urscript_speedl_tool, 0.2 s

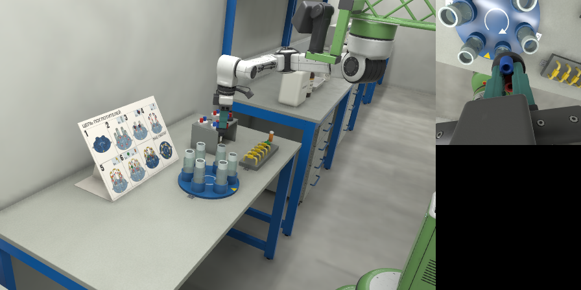R 71 533 1333, 0 100 0, -3 0 100, 15. Base. Camera 1583, 4 42 90, 100 -10 0

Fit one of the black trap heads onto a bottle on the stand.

speedl(in_tool([-0.010, -0.223, 0.038, 0.00, 0.00, -1.19]), a=5)
rq_move(229)
set_base([0.000, 0.000, 0.00])
